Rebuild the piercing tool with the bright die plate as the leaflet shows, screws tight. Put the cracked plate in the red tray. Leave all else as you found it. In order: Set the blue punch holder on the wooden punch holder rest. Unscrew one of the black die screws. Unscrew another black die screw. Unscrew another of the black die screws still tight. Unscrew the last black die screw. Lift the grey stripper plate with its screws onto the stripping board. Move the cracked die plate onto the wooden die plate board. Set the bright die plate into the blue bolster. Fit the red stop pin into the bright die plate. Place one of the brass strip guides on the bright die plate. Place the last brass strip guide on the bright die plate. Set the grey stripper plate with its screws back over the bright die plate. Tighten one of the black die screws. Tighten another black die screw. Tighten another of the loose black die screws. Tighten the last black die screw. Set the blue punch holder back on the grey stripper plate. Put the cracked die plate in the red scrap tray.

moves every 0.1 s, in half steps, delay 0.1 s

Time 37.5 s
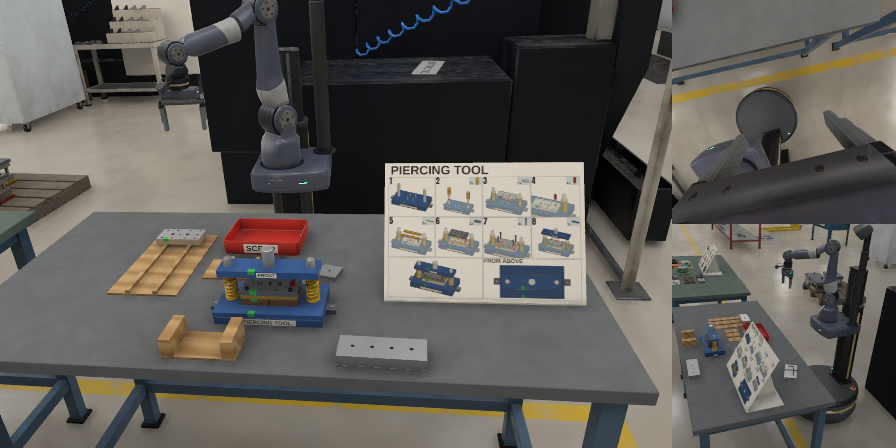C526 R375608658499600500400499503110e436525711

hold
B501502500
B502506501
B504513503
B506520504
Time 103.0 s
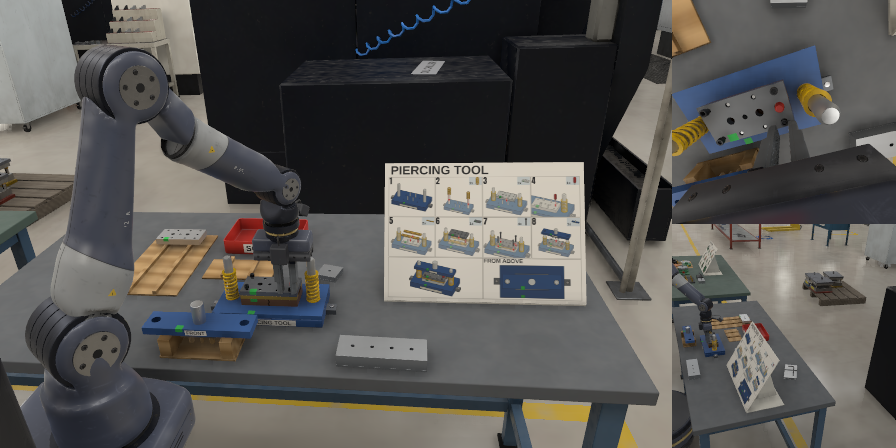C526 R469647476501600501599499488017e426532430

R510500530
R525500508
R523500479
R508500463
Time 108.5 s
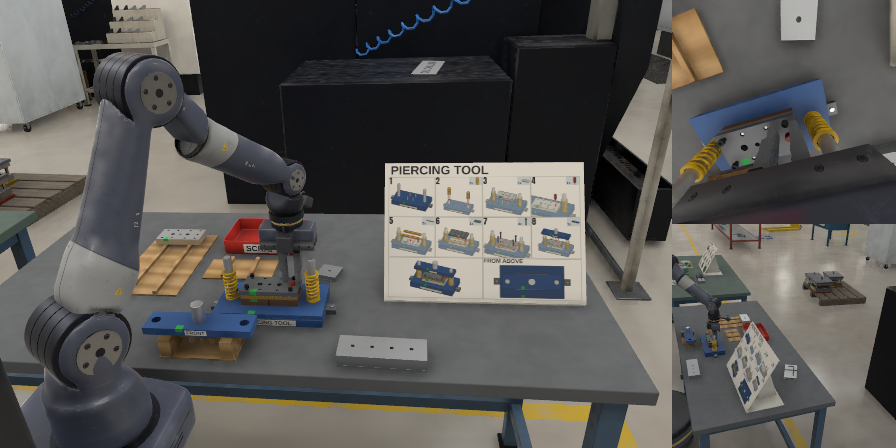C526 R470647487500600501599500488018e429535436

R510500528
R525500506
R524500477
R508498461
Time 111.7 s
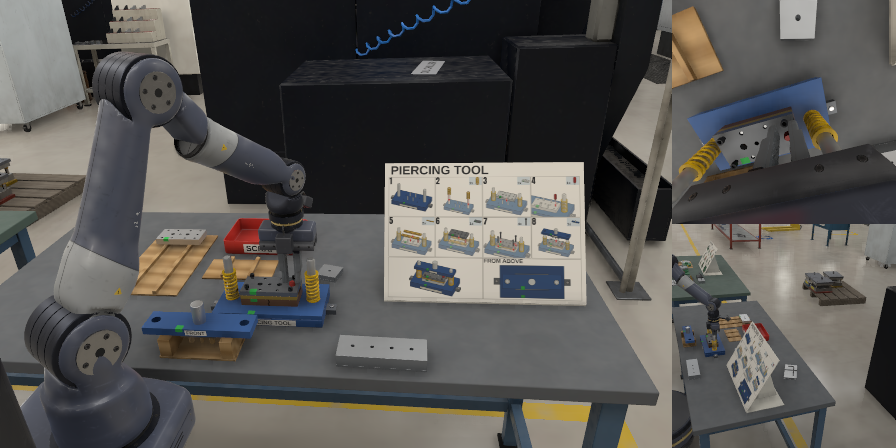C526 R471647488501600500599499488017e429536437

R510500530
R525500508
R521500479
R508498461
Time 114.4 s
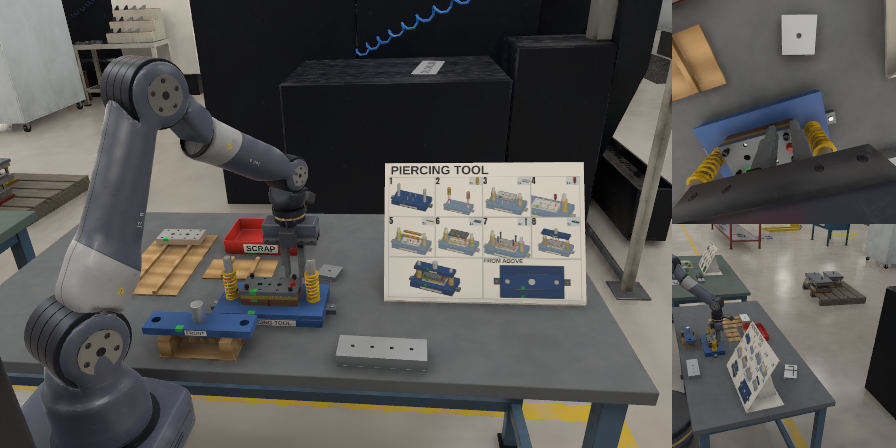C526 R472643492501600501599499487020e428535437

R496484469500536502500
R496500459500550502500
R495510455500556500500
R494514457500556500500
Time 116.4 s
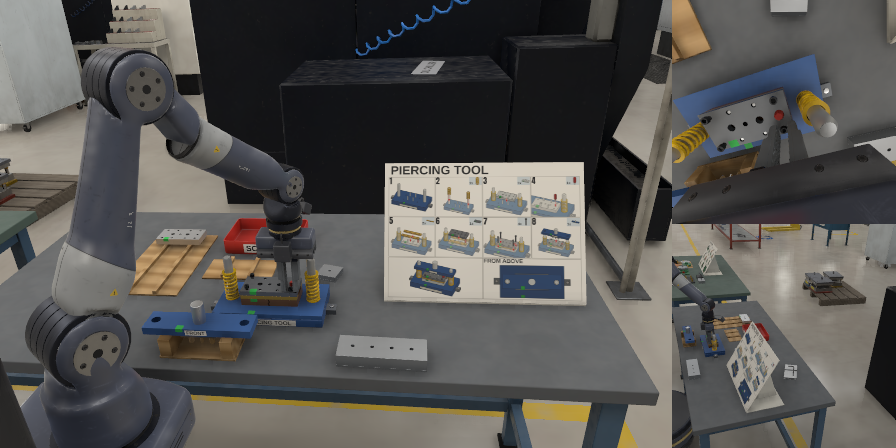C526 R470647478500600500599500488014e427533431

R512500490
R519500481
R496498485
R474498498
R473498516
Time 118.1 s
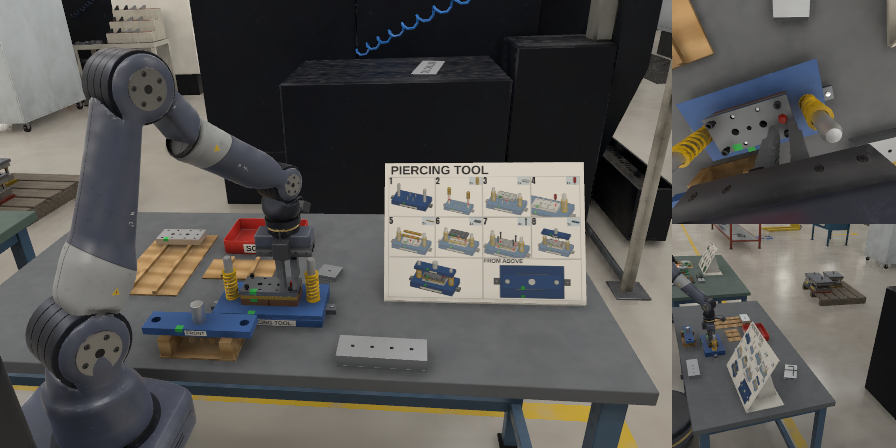C526 R471647480501600500599499488014e428534433

R508498461
R491498468
R477498491
R477500519
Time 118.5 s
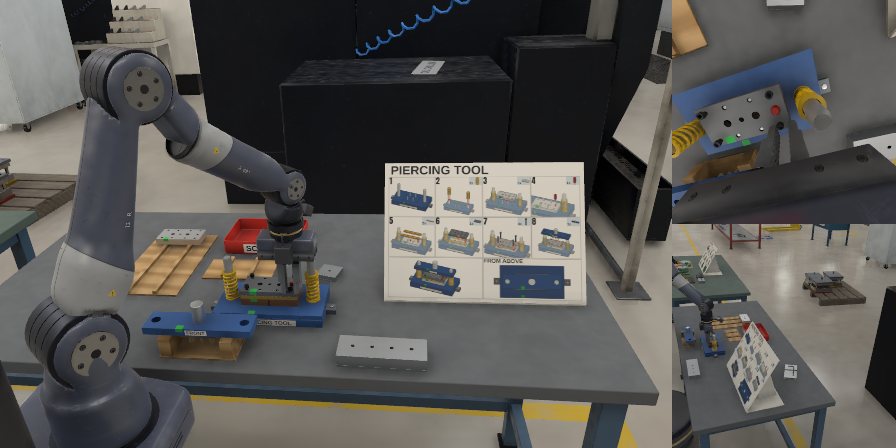C526 R470647475500600501599500488014e426532430

R492500537
R509500532
R523500507
R521500479
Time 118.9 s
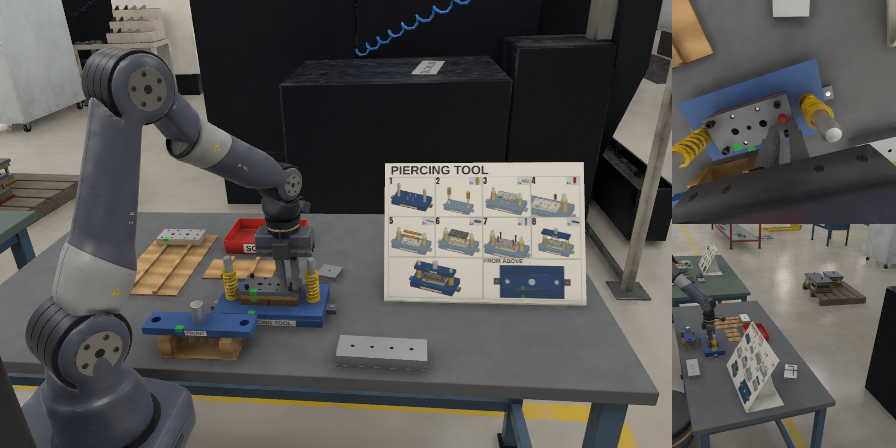C526 R470647480501600500599499488014e427533433

R508498461
R491498468
R477498491
R477500521
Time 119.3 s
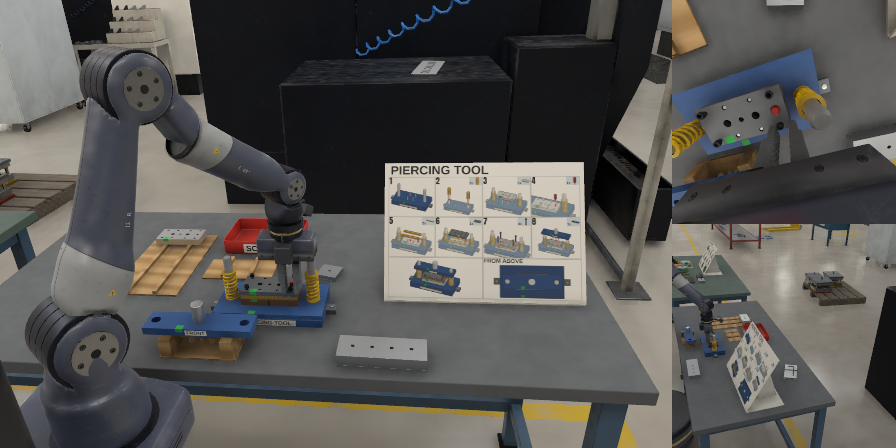C526 R470647475500600501599500488014e426532430

R492500537
R510500530
R523500507
R521500479
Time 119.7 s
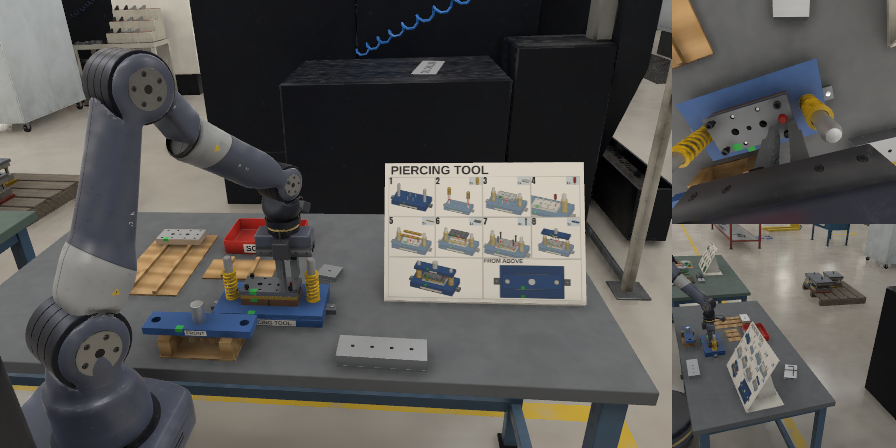C526 R470647480501600500599499488014e427534433

R508498461
R491498468
R477498491
R477500519
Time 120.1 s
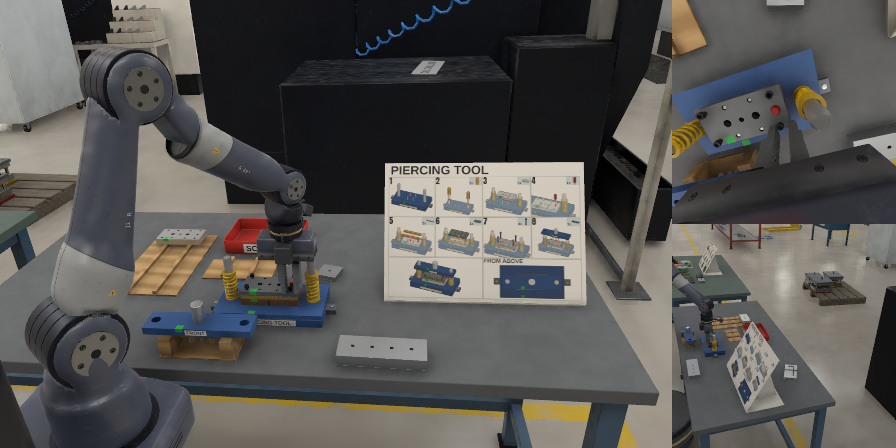C526 R470647476500600501599500488014e426532430

R490500537
R510500530
R523500505
R521500479
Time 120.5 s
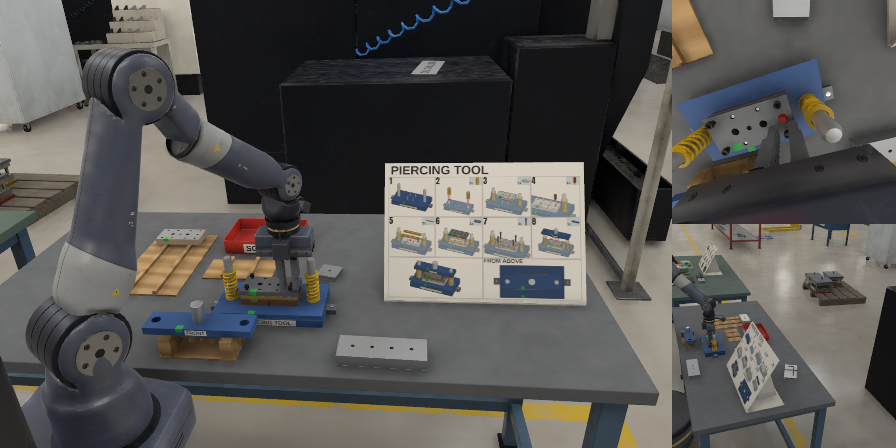C526 R471647480501600500599499488014e428534433

R508498463
R491498468
R477498491
R479498519
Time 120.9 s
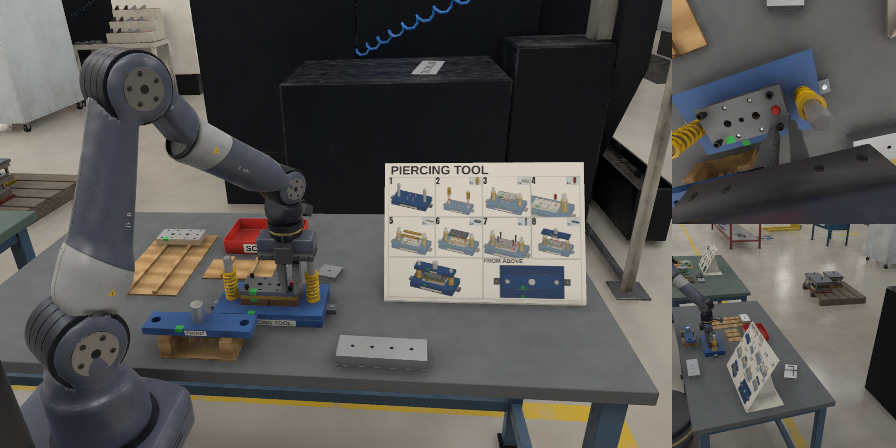C526 R470647475500600500599500488014e426532430

R492500537
R509500532
R523500507
R521500479
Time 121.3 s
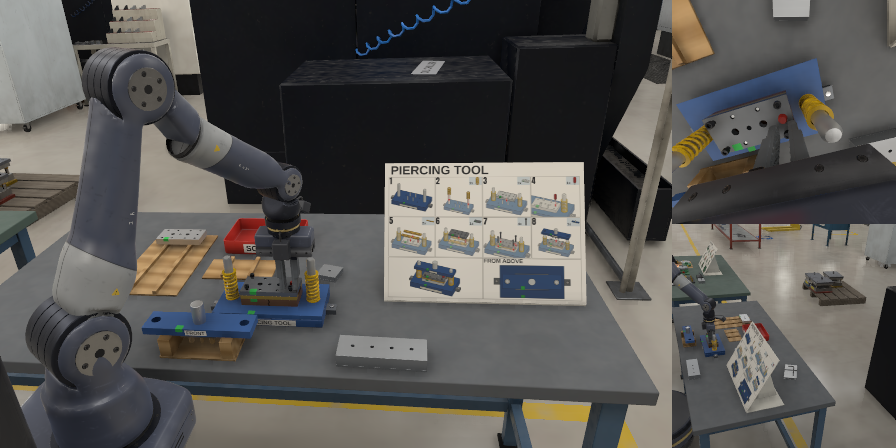C526 R471647481501600500599499488014e428534433

R508498461
R491498468
R475498490
R477500521
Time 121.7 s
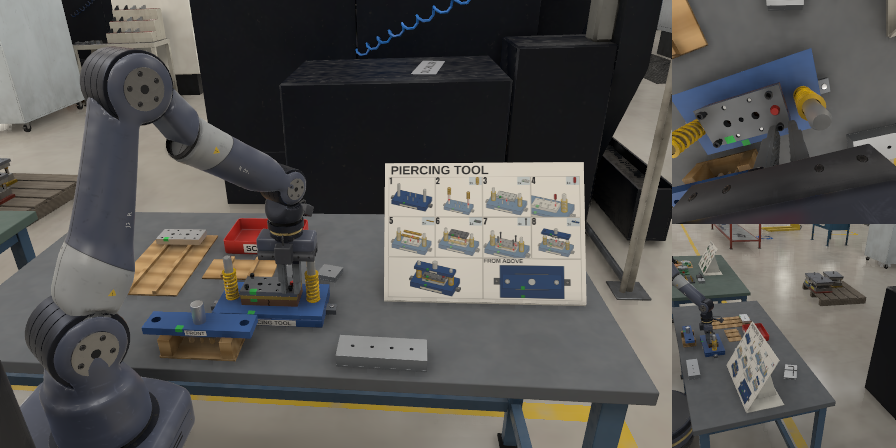C526 R470647475500600501599500488014e426532430

R493500535
R510500526
R524500504
R521500479
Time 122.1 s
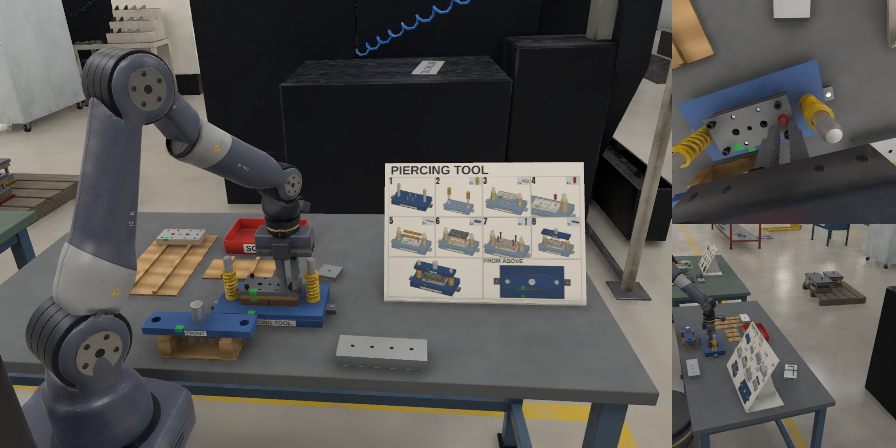C526 R471647480501600500599499488014e428534433

R508498463
R490498470
R477500495
R479500521
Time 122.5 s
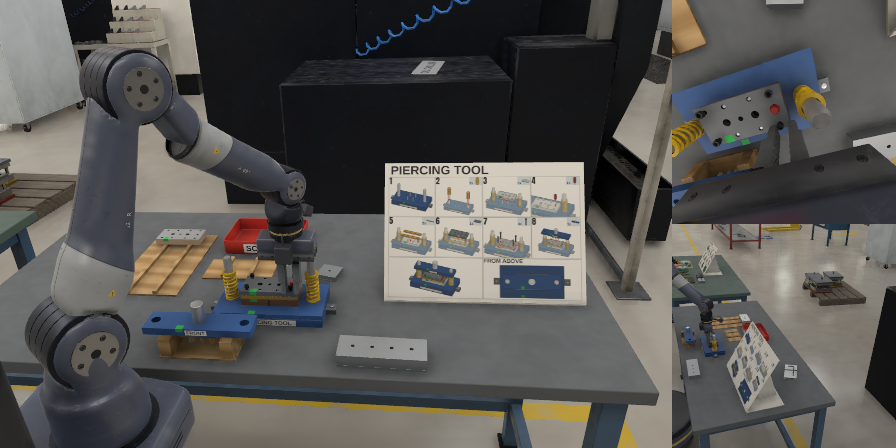C526 R470647475500600500599500488014e426532430

R490500537500500500505
R500500528
R509500509
R512500500
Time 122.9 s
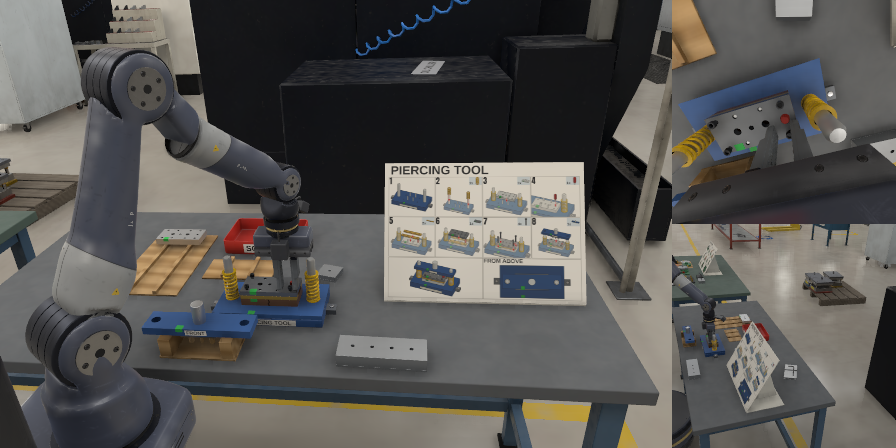C526 R469647481501600500599499488020e427533432

hold
hold
hold
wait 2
R500484500500498500500
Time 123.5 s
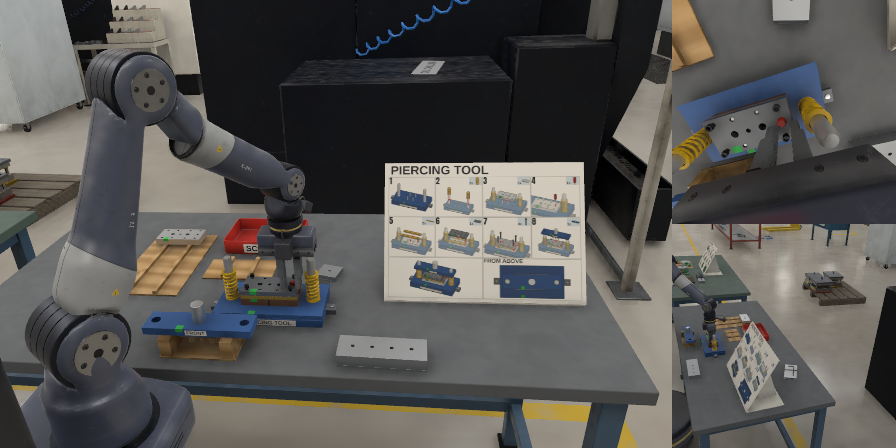C526 R471647481500600500599500488020e428534433

R498470500500494500500
R494476501500480500500
R492488503500466500500
R490494502500454500500
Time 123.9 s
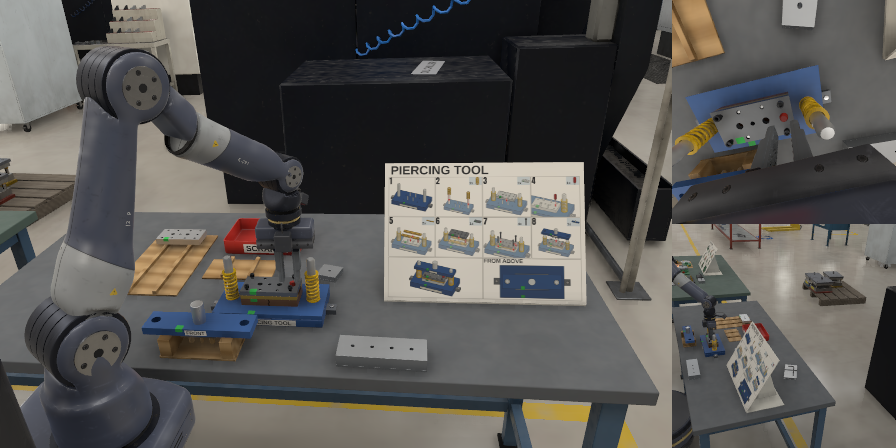C526 R470642481500600500600500502020e426533431

R488496502500446500500
R485496504500444500500
R485496506500442500540
R485496504500442500540
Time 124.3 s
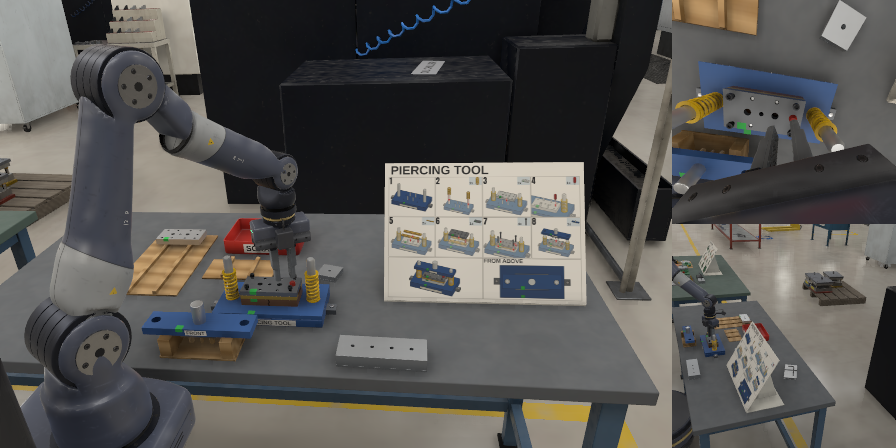C526 R467642482500600500590500543021e424532431

R485496504500442500540
R485496504500444500540
R485496504500444500537
R485494504500442500500
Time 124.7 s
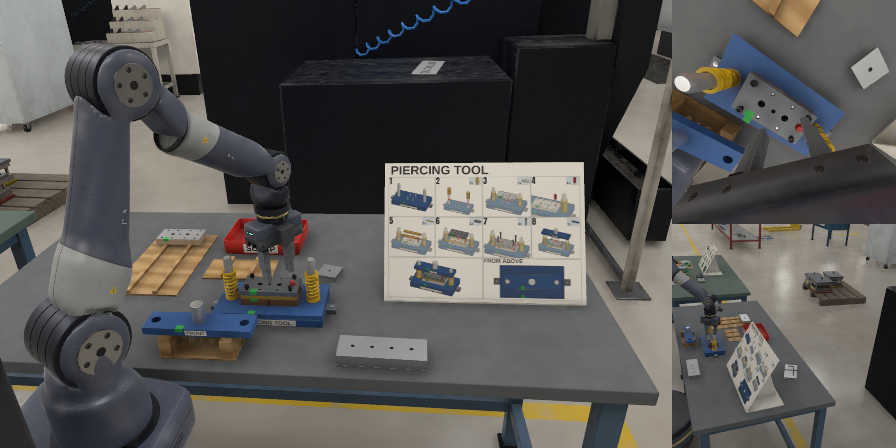C526 R464641483500600500564500577057e422531430

R485494504500442500500
R485496504500444500500
R487496504500446500500
R489496504500456500500
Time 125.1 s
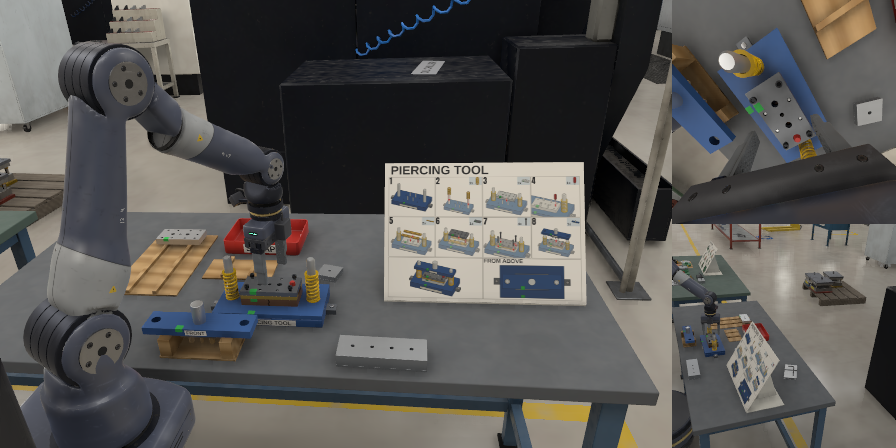C526 R461640484501600500527500596076e421531430

R492498503502468500500
R496498501502482500500
hold
hold
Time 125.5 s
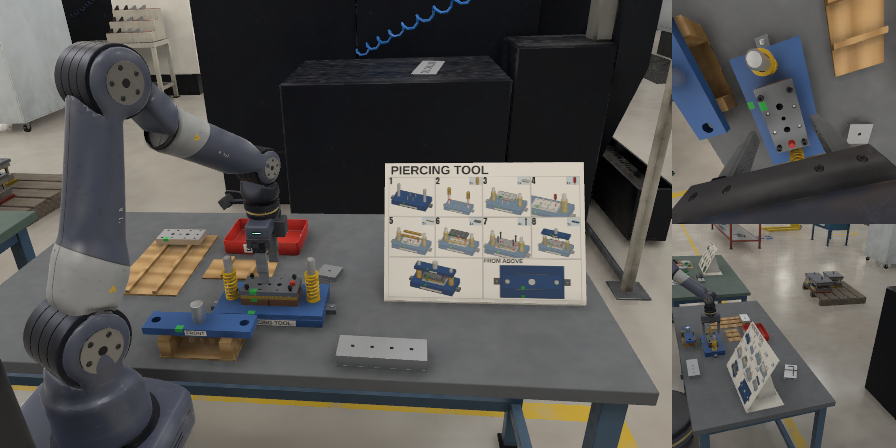C526 R460640485501600501512499599076e420531430

R500500498
R500504498
R500522498498502500500
R500542498
R500546498
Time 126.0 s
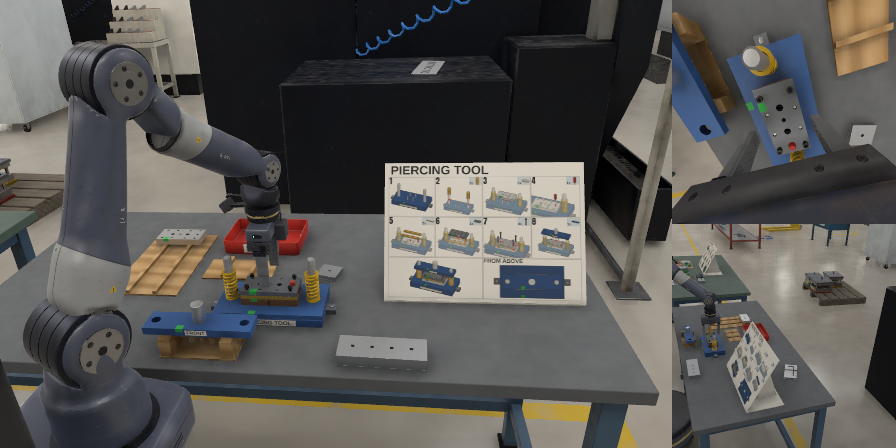C526 R460644485501600500512500599076e422532432

R500536498
R500520498
hold
hold
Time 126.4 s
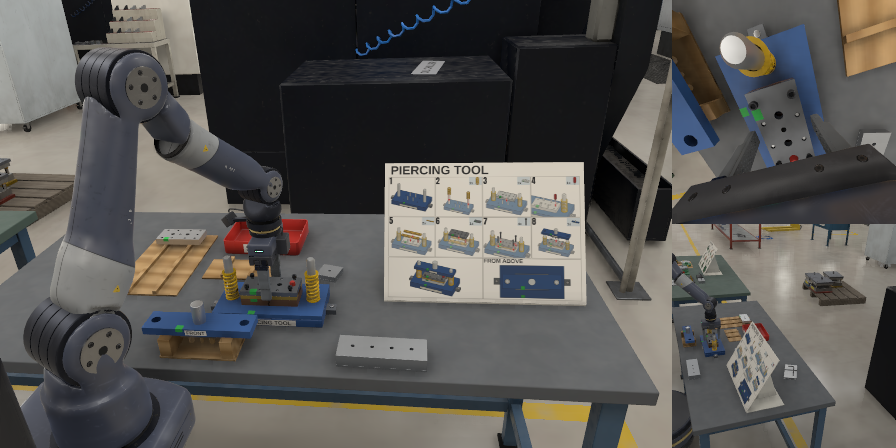C526 R460650485501600500512500599076e424533435

R500498500500500502460
R500498500500500502460
R500500500500500500460
R500500498500500500460
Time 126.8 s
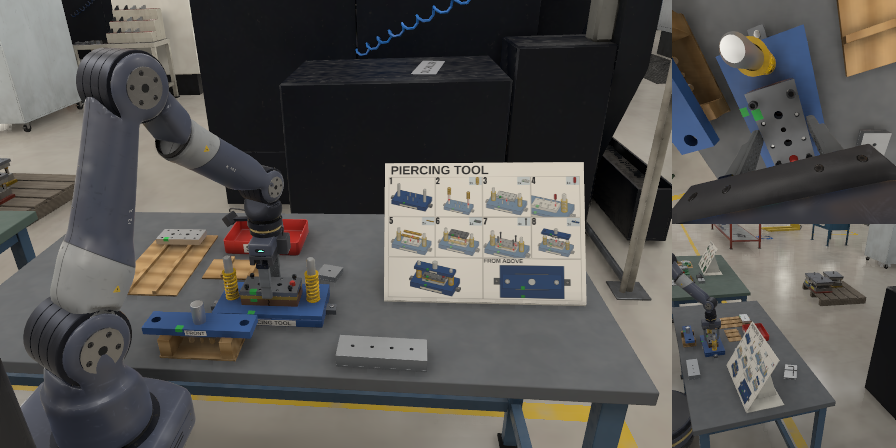C526 R460649485500600500512500599060e424534435

R498500498500500500490
R498500498500500500490
R498498498500500500490
R498492498
R500486498
R500482498
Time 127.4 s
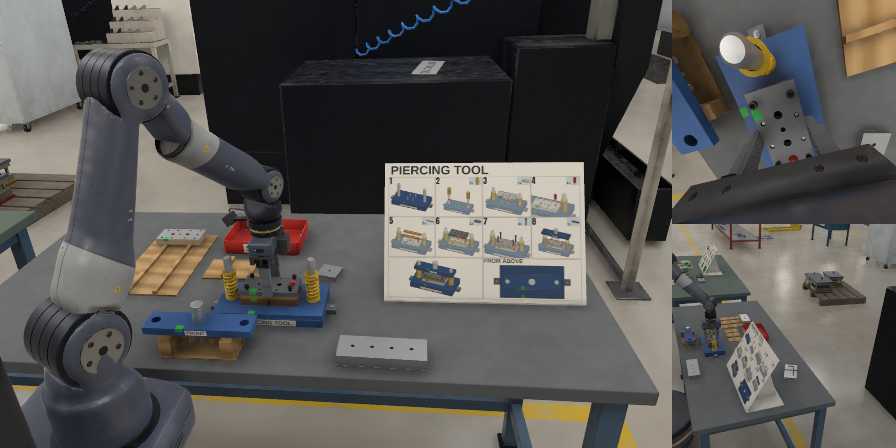C526 R460649485500600499512501599060e424533435

R500482498
R500486498
hold
R498490498
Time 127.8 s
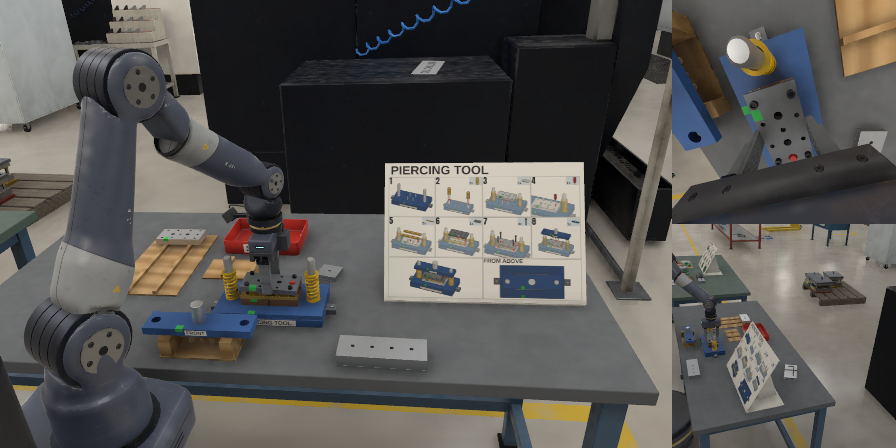C526 R460647485499600500512500599060e423533434

hold
hold
hold
R498498498
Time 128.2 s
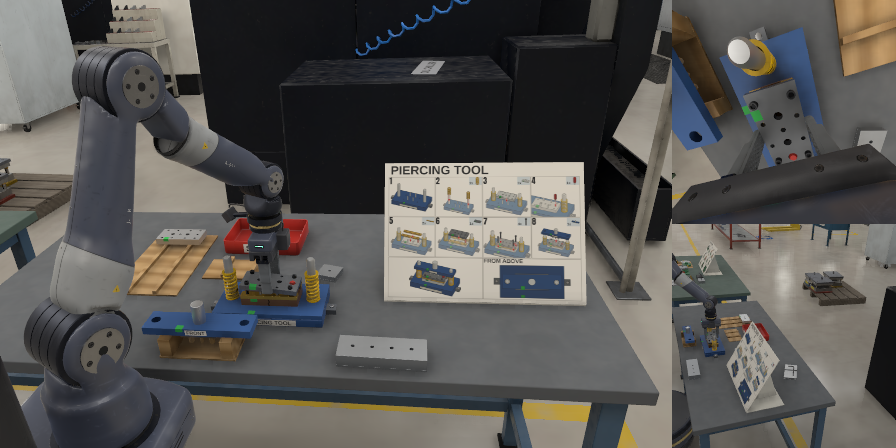C526 R460647485500600499512501599060e423533434

R498506498
R498512498
R498512498500500500516
R498506498
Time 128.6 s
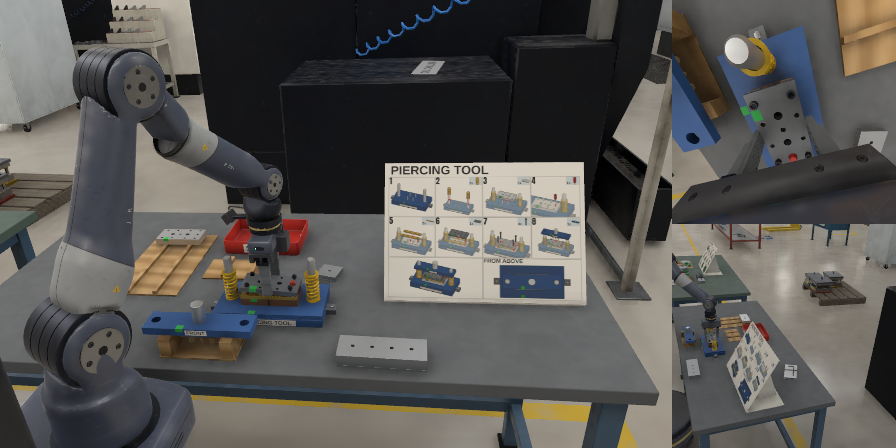C526 R460649485501600500512500599061e424533435

hold
hold
hold
R500500500
hold
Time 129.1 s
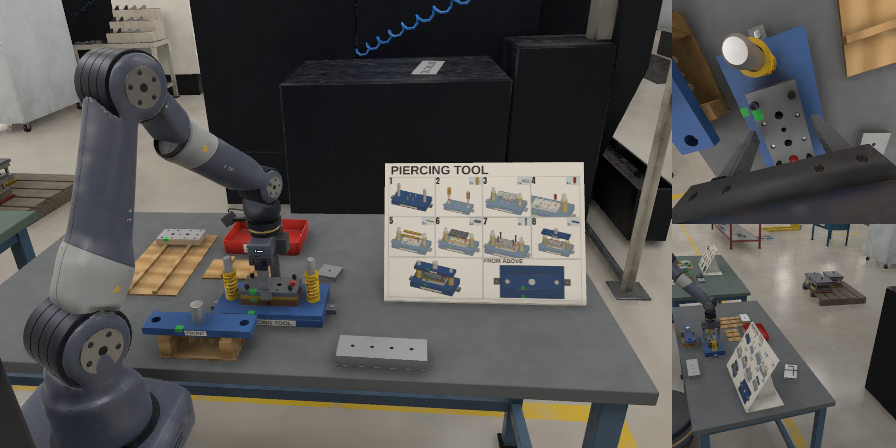C526 R460650485501600500512500599076e424533435

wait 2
R500478498
R502460500500504500500
R506464501500520500500
R510480501500536500460
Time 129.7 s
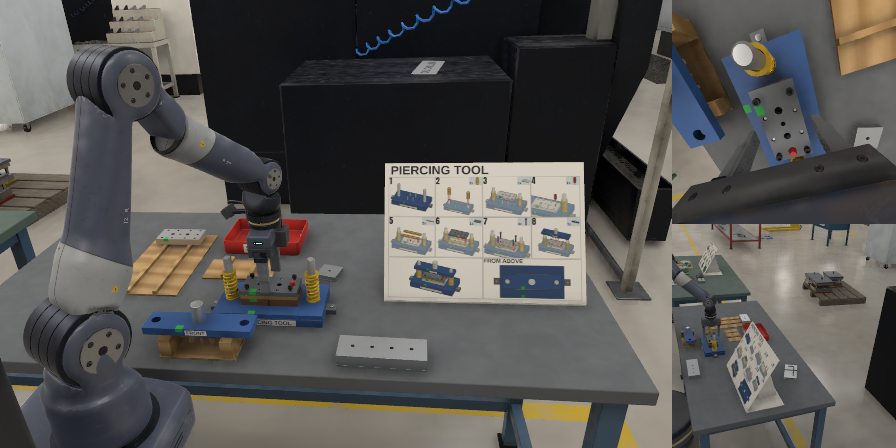C526 R460644485501600500518500598076e422532432

R514490504500548500460
R513494506500554500460
R514496504500558500460
R516496504500558500463
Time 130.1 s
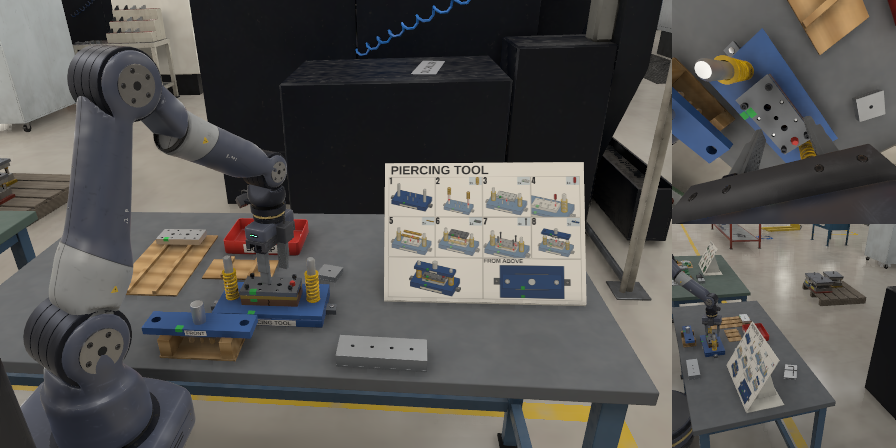C526 R463642486500600500555500584049e423532433

R516496504500558500500
R516496504500560500500
R516494504500560500500
R516494504500558500500
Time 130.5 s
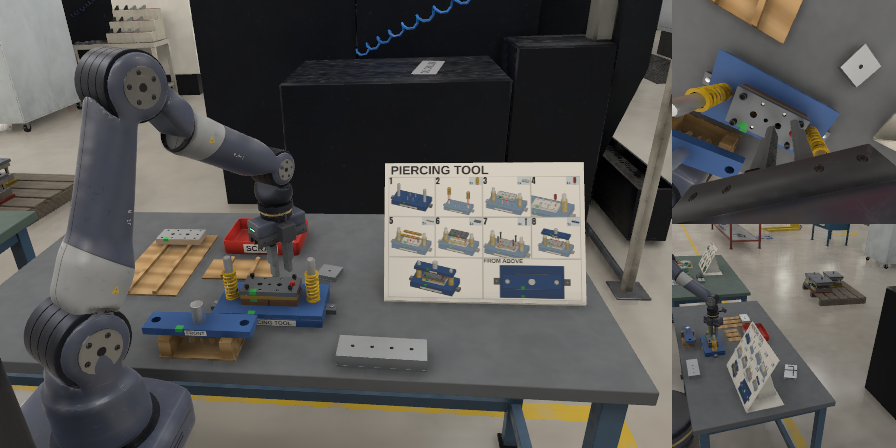C526 R467641487500600500586500551021e425533434

R516496504500558500500
R516496504500558500500
R516496504500558500500
R514496504500556498500
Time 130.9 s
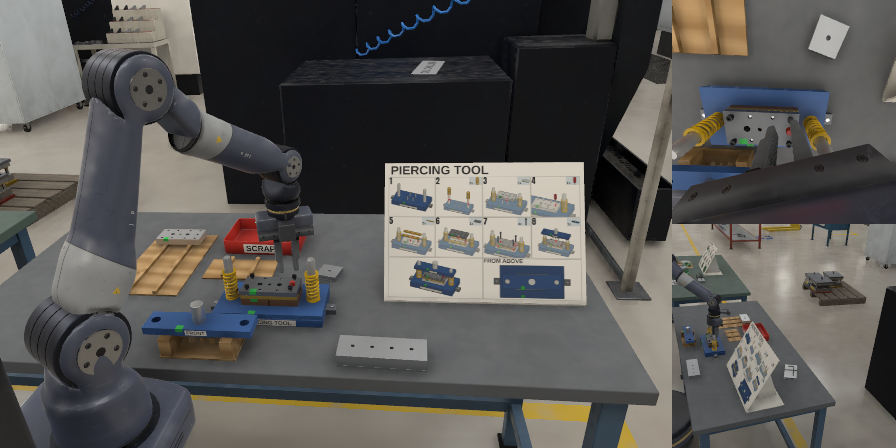C526 R470640488500600500599500510021e427534435

R510504503500542500500
R506512501500526500500
R502510500500512500500
R500502500
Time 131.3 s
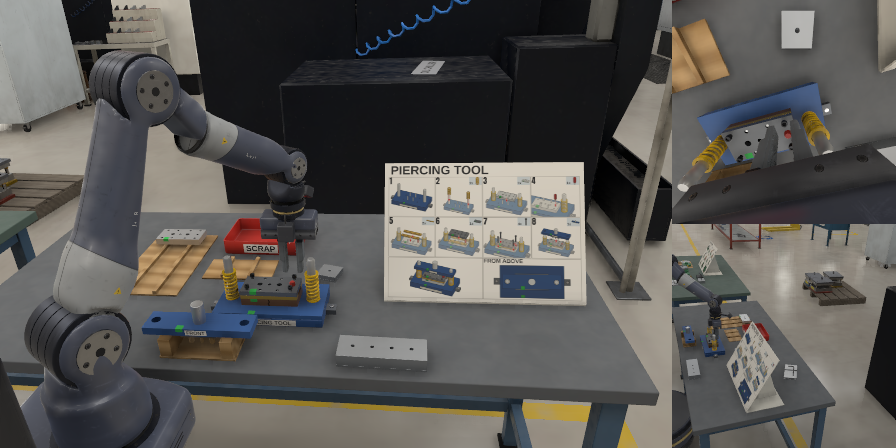C526 R471642489500600500599500488021e428535436

hold
hold
R500510498
R500520498500498498500
R500522498
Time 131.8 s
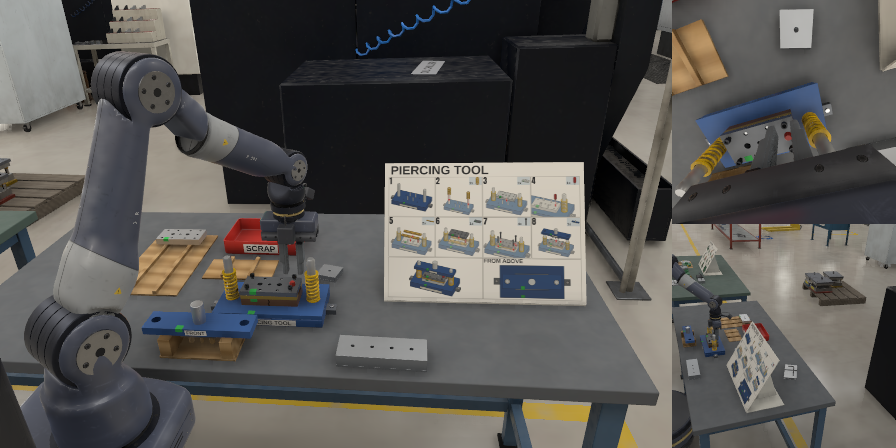C526 R472644489500600500599500488021e429536437

R500518500
R500510500
hold
hold
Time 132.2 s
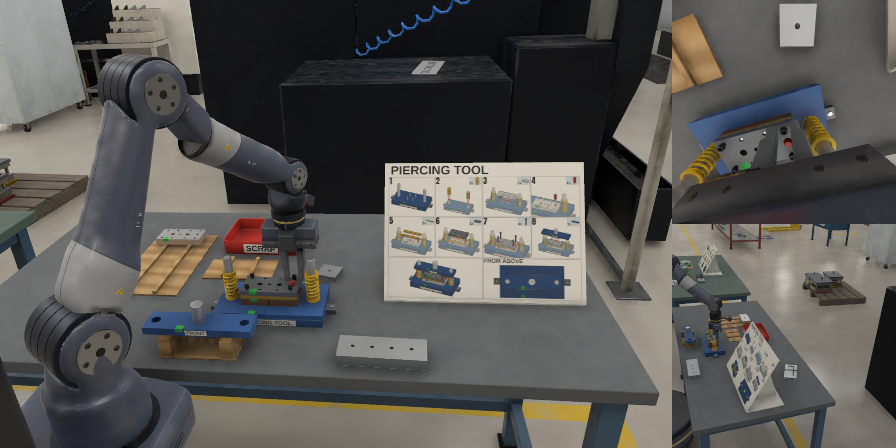C526 R472647489501600500599499488021e429536438

R500498498500500500494
hold
hold
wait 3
R488500510
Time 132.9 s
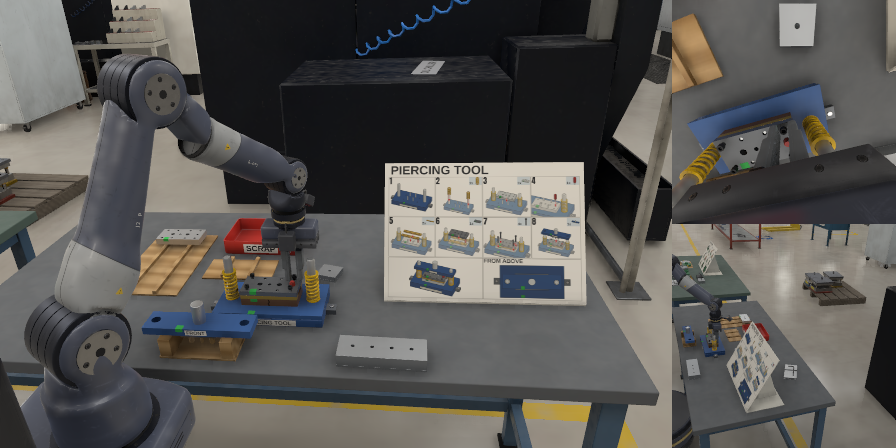C526 R472647489501600500599499488015e429536438

R485500520
R504500515
R522500499
R522500477
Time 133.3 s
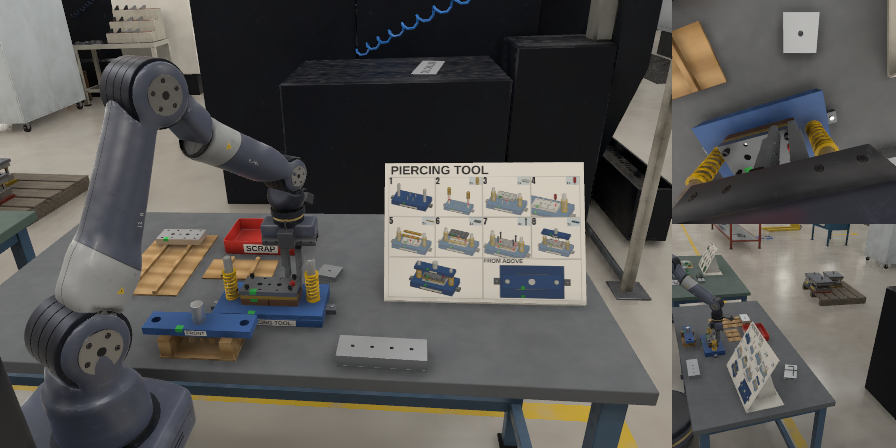C526 R473647491501600500599499488016e430537439

R508498461
R491498468
R475498490
R477500521
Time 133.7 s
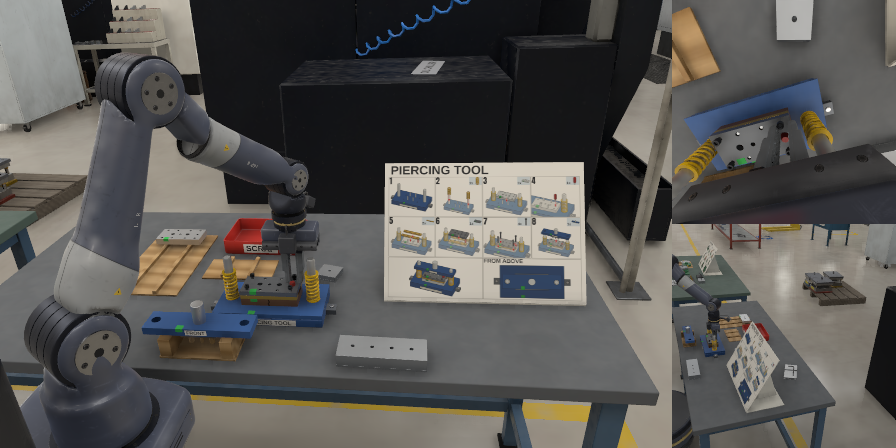C526 R471647486500600500599500488015e429536436

R492500537
R510500528
R524500504
R522500475
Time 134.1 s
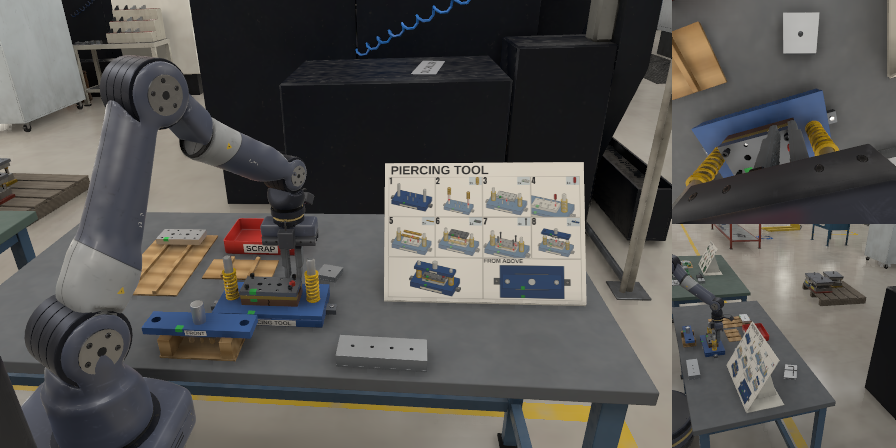C526 R473647491501600500599499488016e430537439

R508500461
R490498470
R475498492
R477500521
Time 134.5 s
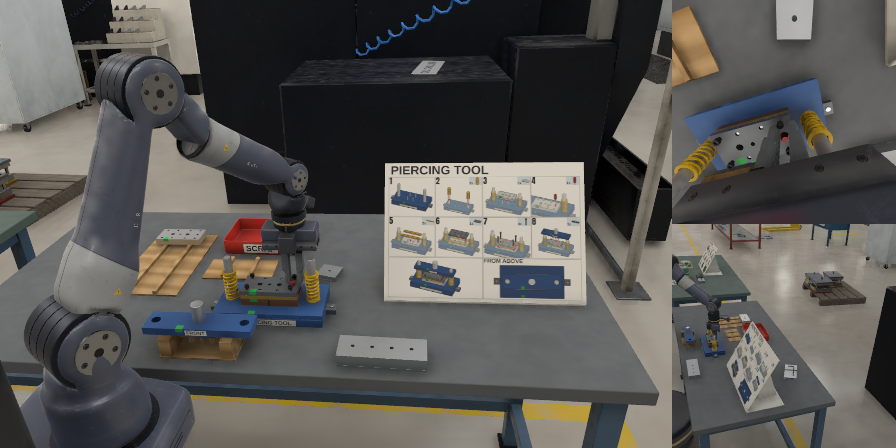C526 R470647486501600500599499489016e428535436

R492500537
R510500528
R524500504
R522500477
